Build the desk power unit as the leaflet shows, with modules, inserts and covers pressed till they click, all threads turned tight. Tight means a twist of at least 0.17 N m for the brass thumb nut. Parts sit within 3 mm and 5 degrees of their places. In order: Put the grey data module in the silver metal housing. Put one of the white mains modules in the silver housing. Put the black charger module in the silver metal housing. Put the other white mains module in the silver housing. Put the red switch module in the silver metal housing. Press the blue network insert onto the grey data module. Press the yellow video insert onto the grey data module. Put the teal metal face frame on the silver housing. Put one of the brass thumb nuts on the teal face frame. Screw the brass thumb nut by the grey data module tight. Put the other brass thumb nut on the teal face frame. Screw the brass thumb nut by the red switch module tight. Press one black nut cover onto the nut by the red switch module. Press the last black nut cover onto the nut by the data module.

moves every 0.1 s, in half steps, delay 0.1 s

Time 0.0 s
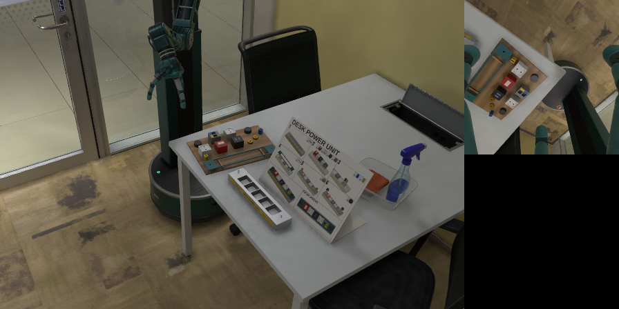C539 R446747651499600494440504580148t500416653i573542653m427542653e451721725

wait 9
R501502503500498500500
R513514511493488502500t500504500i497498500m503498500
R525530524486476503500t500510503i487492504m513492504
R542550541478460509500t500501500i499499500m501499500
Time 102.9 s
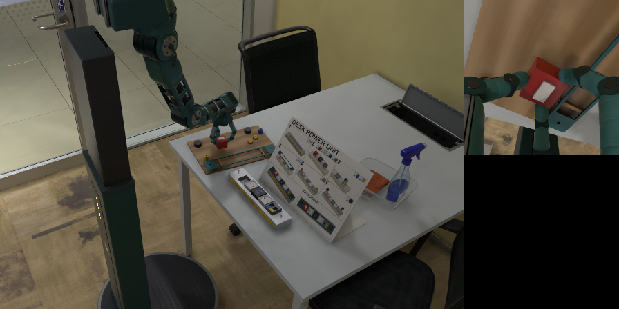C539 R494812673500600501541501409043t500475650i528516652m472516652e464736605

R539456446517496487500
R553470425523494478500i471485485m529485485
R556480409523494474500i471485485m529485485
R553482404517496473500i471485485m529485485
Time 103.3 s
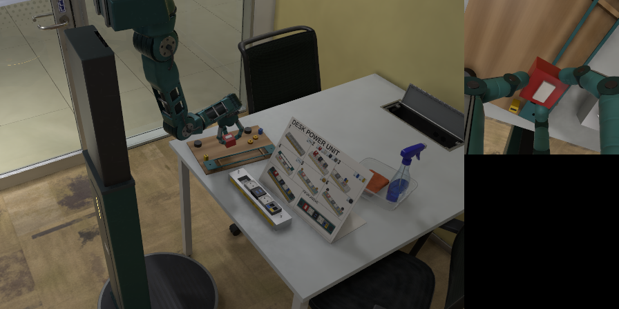C539 R504803661512598514544508410043t500475650i528516652m472516652e458740593

R550482402508496477500i471485485m529485485
R543480402499494485500i471485485m529485485
R540480400489494496500i471485485m529485485
R534482399480494506500i471485485m529485485
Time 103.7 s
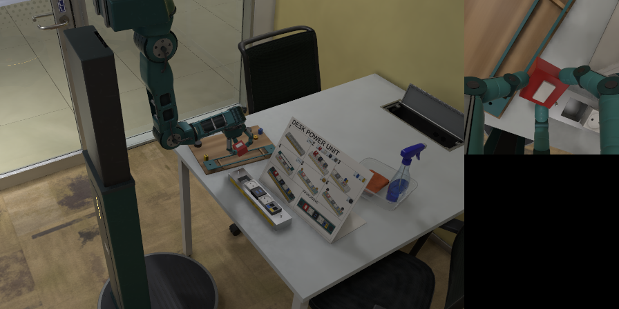C539 R514799640524595520548506413043t500475650i528516652m472516652e450742583

R528486399475496515500i471485485m529485485
R520494406475496524500i471486485m529485485
R513518431479496526500i471486485m530486485
R508542459483496523500i470486485m530486485
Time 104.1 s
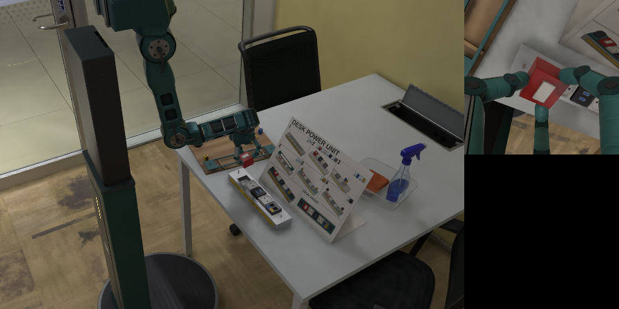C539 R519797619512599506551499414043t500475650i528516652m472516652e456742583

R503550482488498518500i470486485m530486485
R501542494494500511500i470486485m530486485
R500524500i470486485m530486485
R500508500498500502500i470486485m530486485
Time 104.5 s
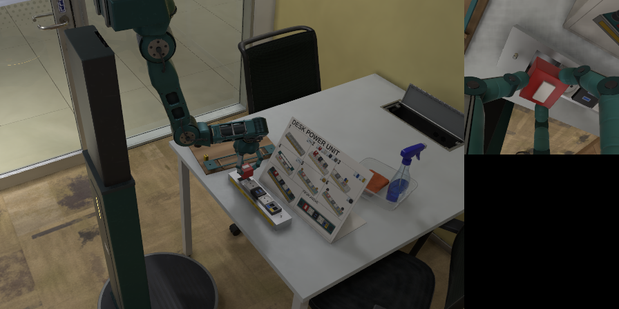C539 R519806616501600499553499415043t500475650i528516652m472516652e464740585

Ri470486485m530486485
Ri470486485m530486485
Ri470486485m530486485
R500506500i470487485m530486485
R500512500i470487485m530486485
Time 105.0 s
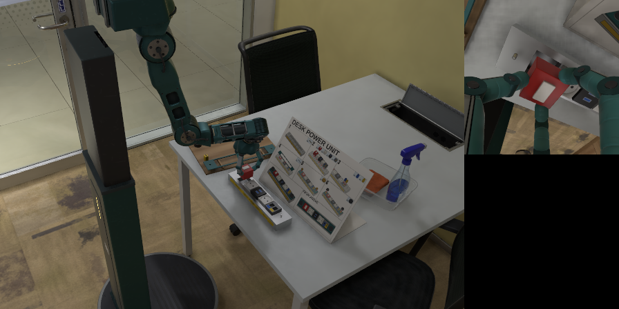C539 R519806616500600499553499415043t500475650i528516652m472516652e465740585

R500518500i470487485m530487485
R500520500i470487485m530487485
R500518500i470487485m530487485
R500512500i470487485m530487485
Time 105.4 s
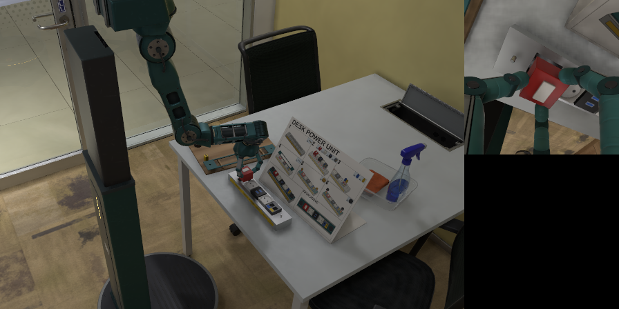C539 R519810616500600499553499415043t500475650i528516652m472516652e465740585

R500506500i470487485m530487485
Rt500514494i470487485m530487485
R500500500i470487485m531487485
Ri469487485m531487485
Ri469487485m531487485
R500502500500498500500i469487485m531487485
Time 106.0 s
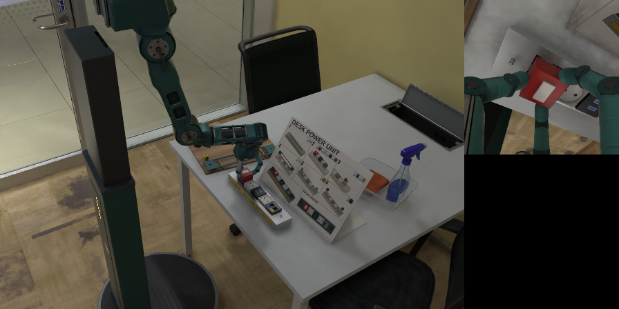C539 R519812616500600499553499415043t500475650i528516652m472516652e465740585

Ri469487485m531487485
R500506502i469487485m531487485
R500508502i469487485m531487485
R500510500i469487485m531487485
